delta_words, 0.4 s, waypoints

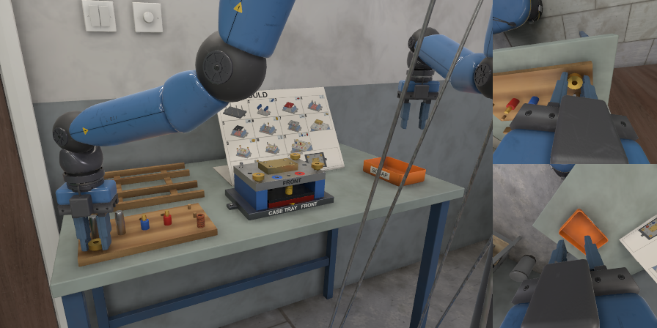R 478 200 957, 0 100 0, -98 0 21, 37. L -302 353 586, 0 100 0, -100 0 -10, 28. Base. Camera 384, 0 31 95, 100 1 0

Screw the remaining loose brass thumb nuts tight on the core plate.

R left 74 down 3 near 30 ccw 12 open 5 L right 25 up 59 away 26 tipaway 0 close 10 B500500500
